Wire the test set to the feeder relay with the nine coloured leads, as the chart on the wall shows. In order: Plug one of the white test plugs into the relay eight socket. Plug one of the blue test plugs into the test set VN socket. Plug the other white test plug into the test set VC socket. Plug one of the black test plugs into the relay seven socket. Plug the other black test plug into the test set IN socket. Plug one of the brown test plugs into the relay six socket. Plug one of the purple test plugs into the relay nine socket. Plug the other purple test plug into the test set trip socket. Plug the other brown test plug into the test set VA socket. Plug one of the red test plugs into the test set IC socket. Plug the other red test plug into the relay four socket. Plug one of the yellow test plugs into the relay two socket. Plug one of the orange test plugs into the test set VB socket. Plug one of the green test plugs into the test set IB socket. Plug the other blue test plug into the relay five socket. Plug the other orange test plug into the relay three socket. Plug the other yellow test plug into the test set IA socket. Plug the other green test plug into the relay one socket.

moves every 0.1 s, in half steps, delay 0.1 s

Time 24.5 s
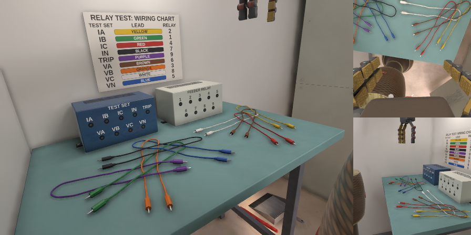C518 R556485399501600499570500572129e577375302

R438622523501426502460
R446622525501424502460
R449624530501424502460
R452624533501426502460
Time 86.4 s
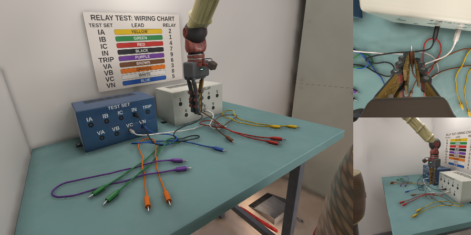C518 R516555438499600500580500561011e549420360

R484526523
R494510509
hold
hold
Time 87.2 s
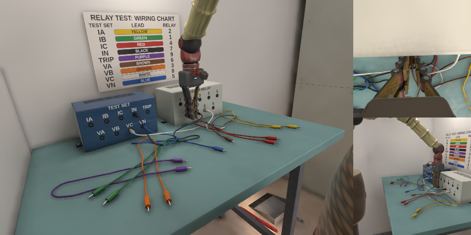C518 R512562443499600501585500553011e546428365

hold
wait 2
R498498501
R496498507
R494498509
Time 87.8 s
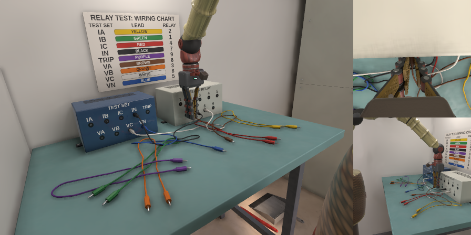C518 R512562444499600501585500553011e546428365

R494496509
R494494507
R494492509
R493492513
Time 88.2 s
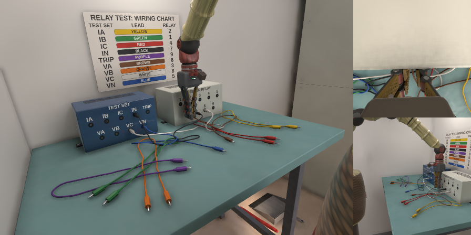C518 R511562446500600500585500553011e545430366

R490490516504500501500
R489490518505500503500
R489490518507500504500
R488488522
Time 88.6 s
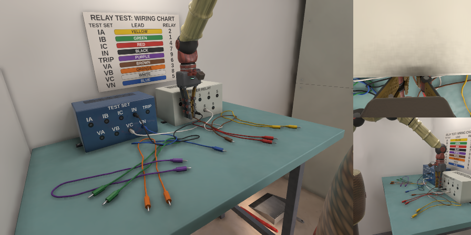C518 R510562447500600500585500553011e545431367

R488488524507500504500
hold
R492486516
R497488505502500501500
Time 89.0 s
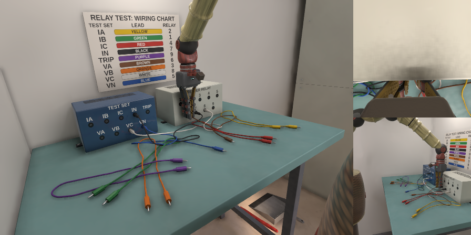C518 R510562448499600501585501553011e545433368

R503492497501500498500
R504492493499500498500
R504494491
R505494489
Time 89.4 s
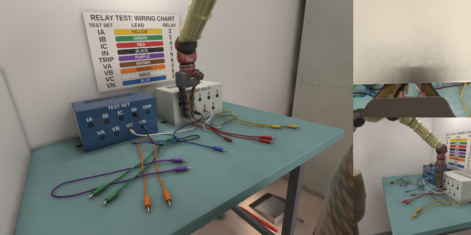C518 R509562449500600501585500553011e545432367

hold
hold
R502494494500500500500
hold
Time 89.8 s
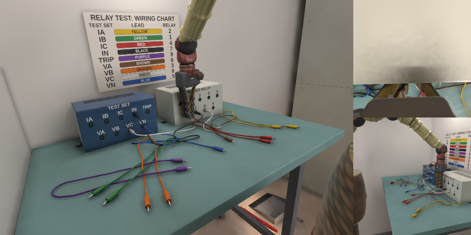C518 R509562449500600501585500553011e545431367

hold
hold
R502494494500500500511
hold
hold
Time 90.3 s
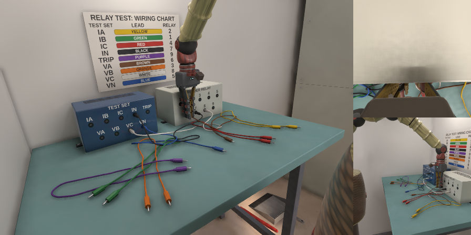C518 R509562449499600501585500553011e545431367

hold
hold
hold
R504492493
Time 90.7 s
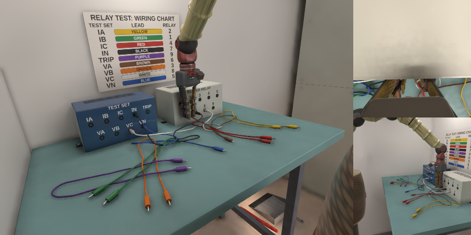C518 R510562448499600501585500553022e545431367

R510474478498500499500
R513454456498508499520
R511440426500530500500
R501444407500552500500
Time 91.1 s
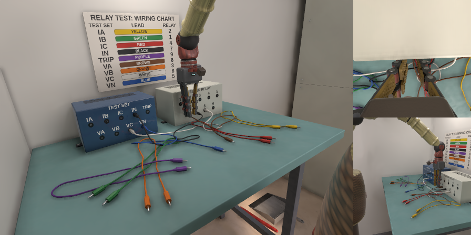C518 R511558445500600500586500552022e546426364

R493458405500568500500
R485476414498576499500
R482488419498580499500
R479492420498580499500
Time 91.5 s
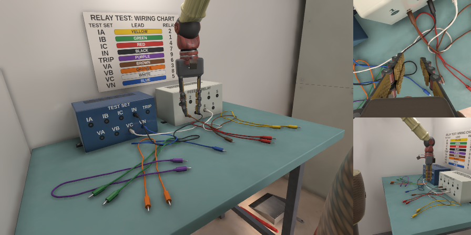C518 R509550425500600501600500505040e547413352

R482494419498580499500
R479496420498580501500
R479500420498580501500
R477504420498580501500
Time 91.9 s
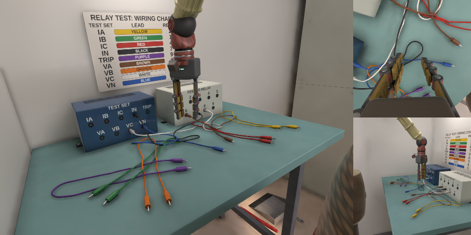C518 R505549409500600501588500452042e545407343

R475506421500580500500
R475510421500580500500
R474512423499580502500
R474516423498580501500
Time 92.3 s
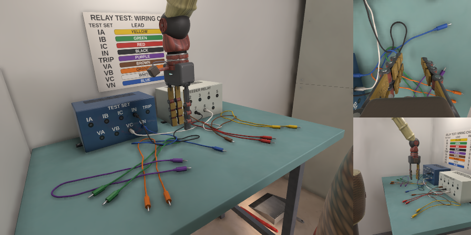C518 R499551394501600501549501413042e542404336

R475522421498578501500
R474526425499568502500
R480534435499548502500
R484532457499528502500
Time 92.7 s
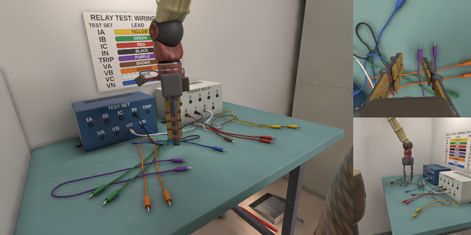C518 R493557379500600501502501400042e538403330

R493524478
R500512492498504499500
R502502499
hold
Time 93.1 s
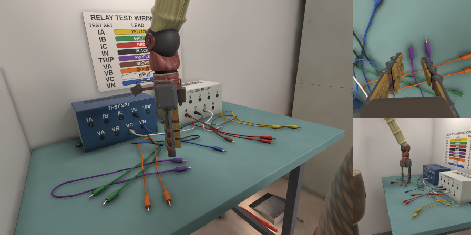C518 R492561374500600500493500400042e535406329

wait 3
R504496501
hold
hold
R504496499
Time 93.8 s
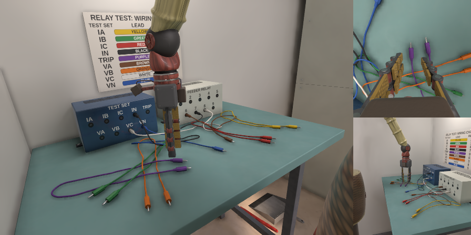C518 R492561375500600500493500400042e535406330

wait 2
R501520502499500502480
R501542502
R504546501
R501528502
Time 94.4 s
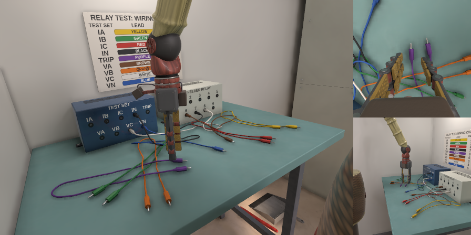C518 R492565375500600499493499400042e533409332

R502514501502500501500
R504510499
hold
R502502501
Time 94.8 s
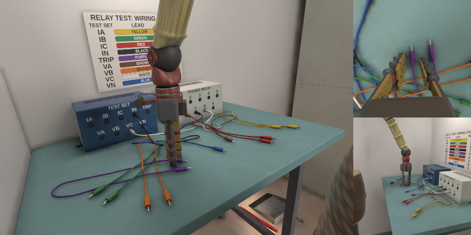C518 R492570375500600500493500400027e531412333

hold
R502500499500500500490
R502500499500500500490
R502500499500500500490
hold
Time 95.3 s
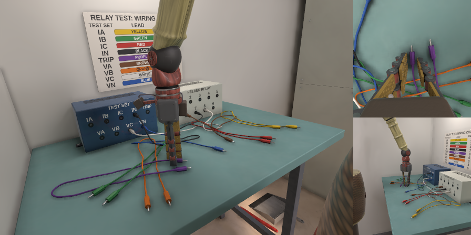C518 R492571375500600500493500400022e531412334

hold
R502500499500500500483
R502498499
hold
hold
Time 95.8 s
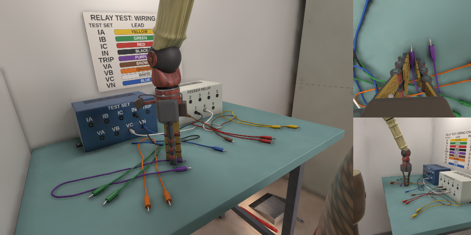C518 R492571375500600500493500400012e531412334

hold
hold
hold
hold
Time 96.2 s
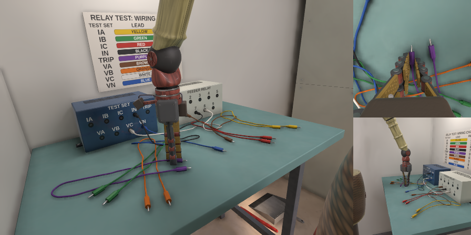C518 R492571375500600500493500400011e531412334

hold
hold
hold
R504474501500498500500
R509446506500494500500
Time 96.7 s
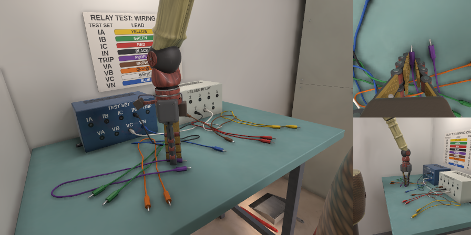C518 R492571375500600500493500400010e531412334

R520416528500484500500
R535408548500468500500
R550418571500448500500
R560438581501434498500
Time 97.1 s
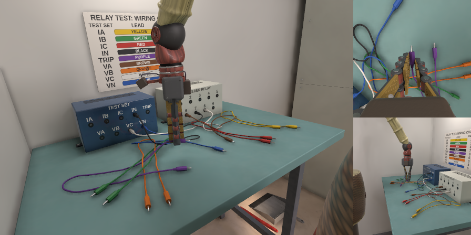C518 R496555381500600500509500400010e538404331

R561456590501426498500
R562468595501424496500
R564476595503424497500
R564482595503424497500
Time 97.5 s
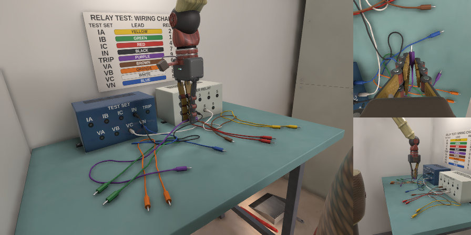C518 R508547399501600500556500417010e546401335

R564486595502422499500
R564490595502422499500
R566496596504422499500
R564500597504424499500
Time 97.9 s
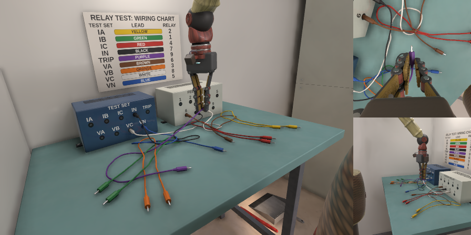C518 R521546418501600501590500457010e552404344

R562504597504424499500
R560510596504422499500
R558514596504422499500
R557520597504424501500
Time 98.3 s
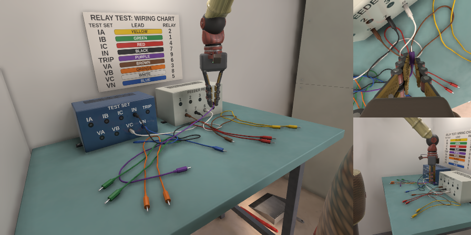C518 R534547438499600503600501509010e558411355

R555532599504434501500
R551542598504446501500
R536548577504466499500
R519546554504484499500
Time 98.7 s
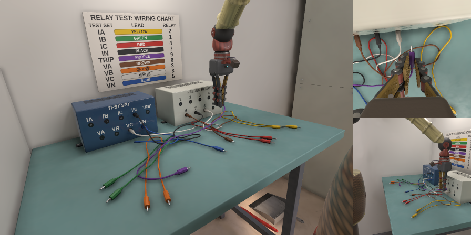C518 R545555458497600503587501549010e564424368

R505534528
R499520510
R498506501502500501500
hold
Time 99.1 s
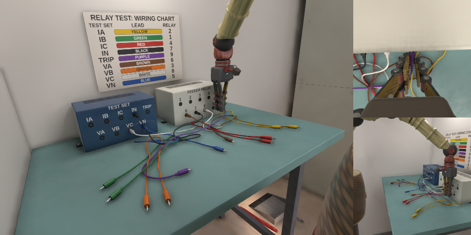C518 R547562464497600504585500552010e565433374

R499498498
hold
hold
hold
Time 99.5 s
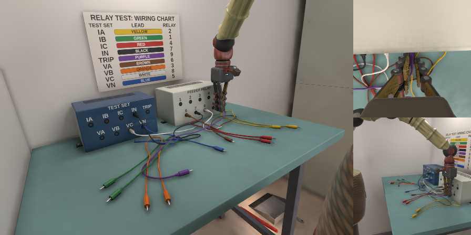C518 R546562464497600504585500552010e565433374

hold
R498494493
R496494493
hold
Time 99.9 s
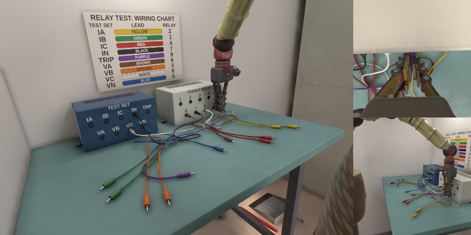C518 R546562464497600504585500552010e565433374

R499496498
hold
hold
hold
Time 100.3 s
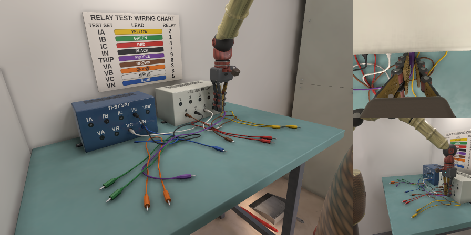C518 R546562464497600504585500552010e564433374

hold
hold
hold
hold
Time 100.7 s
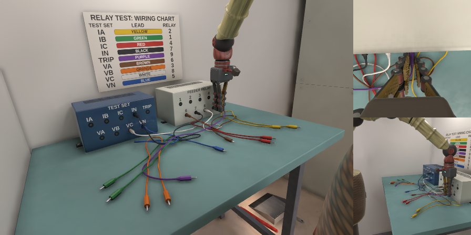C518 R546562464497600504585500552010e565433374

R498496501500498500500
R496498507499496498500
R494498509
R494496509
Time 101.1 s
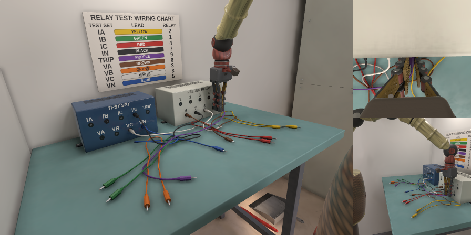C518 R545563465498600503584500554010e564434375

R494492509
R494494507502500501500
R491494510
R490492514504500501500
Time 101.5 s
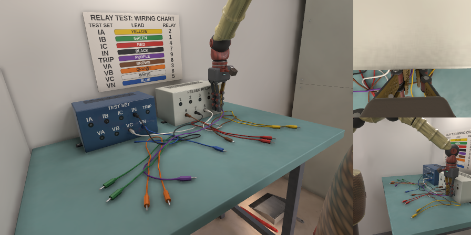C518 R544563467498600503584500554010e563436376

R487490517506500502500
R489488518
R489488520507500504500
R488486522
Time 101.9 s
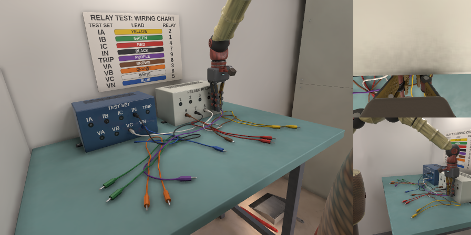C518 R544563468498600503584500554010e563438377

hold
R489486518
R493490511504500501500
R498492499500500500500
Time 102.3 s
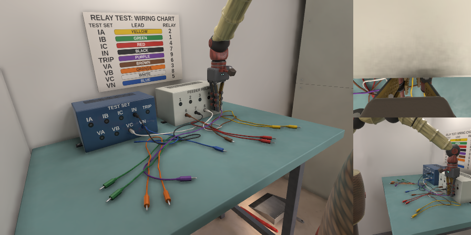C518 R543563468497600504584500554010e563439377

R501494496500500500500
R502494492500500500500
hold
hold
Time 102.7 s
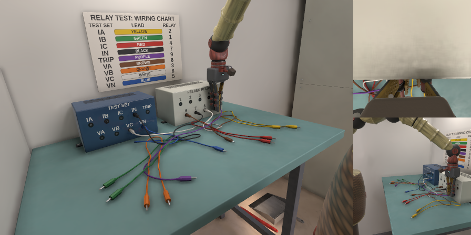C518 R543563468498600503584500554010e563438377

hold
R500494492498500499512
hold
hold
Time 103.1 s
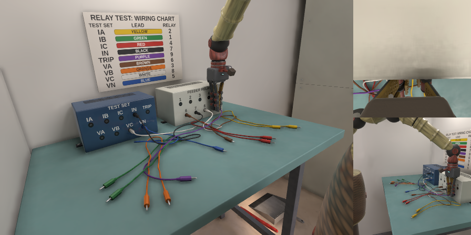C518 R543563468498600503584500553010e563437377

R502496492
hold
hold
hold
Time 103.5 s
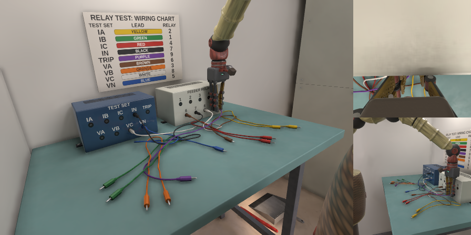C518 R544562468498600503584500554023e563437377

hold
R500486494
R502468486
R495452462502504501519
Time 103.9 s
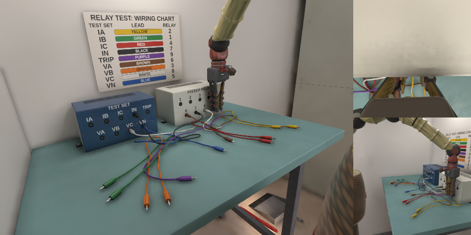C518 R543562468498600502584501554022e563437377

R486444426500510500500
R471446395500526500500
R461458380499544498500
R456474373498562499500
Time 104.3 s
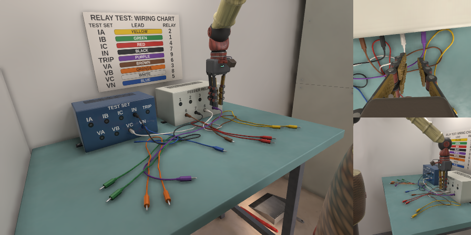C518 R540552453498600504590500543028e562423367

R452484372496572499500
R451490372496578501500
R451494372496580501500
R450498373498580501500
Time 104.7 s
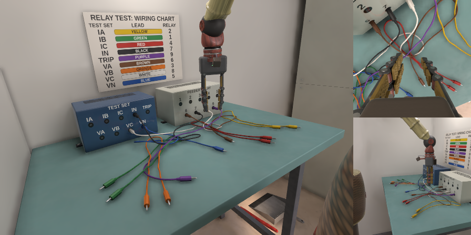C518 R530549428500600503600500495041e557410353

R450498373498580499500
R448502373496578501500
R448504375496578501500
R448508375498580501500
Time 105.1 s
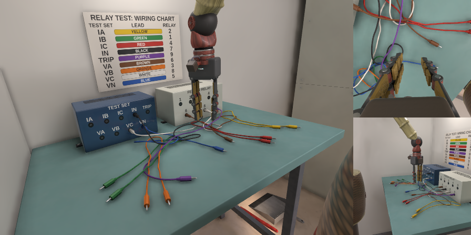C518 R519550403501600502583500444042e552402340

R447510377498580501500
R450512375497580503500
R449514377497580503500
R449520377497574503500
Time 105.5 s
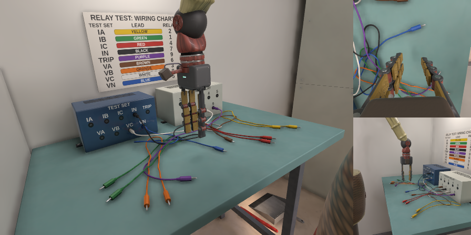C518 R508552379501600501541501409041e547399328

R449526379497562503500
R455530393498544501500
R467530421499524502500
R481524454499510502500
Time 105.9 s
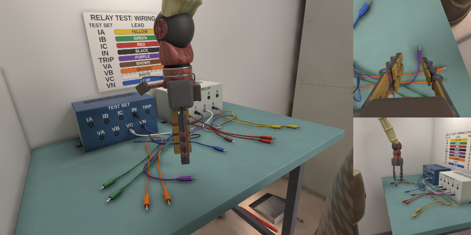C518 R498558356501600501504501400041e540398319

R492516482
R499506496
R502500501498500501500
R502498501
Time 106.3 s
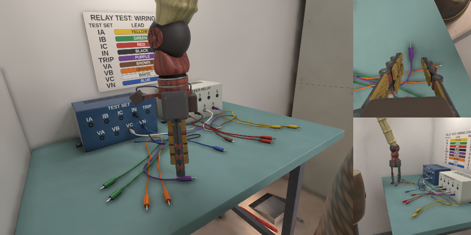C518 R496561352500600501502501400041e537400318

hold
hold
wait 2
R504496501
R505498503
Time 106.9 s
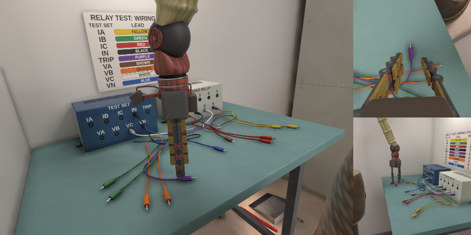C518 R496561352500600500502500400041e537400318

hold
R504498501
hold
hold
R502518501500502500481
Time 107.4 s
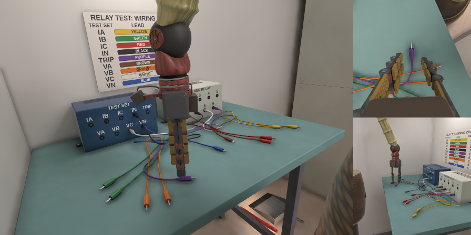C518 R497561353500600500502500400041e537401318

R500540500
R500544500
R500530500
R502516501501500502500
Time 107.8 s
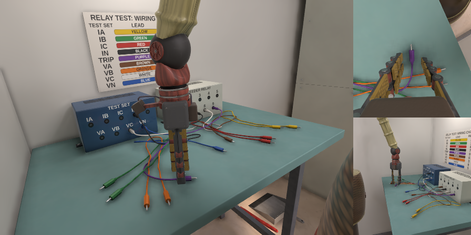C518 R496568353501600500501500400041e533405321

R505508497
R504504499
hold
R501502502500500500466
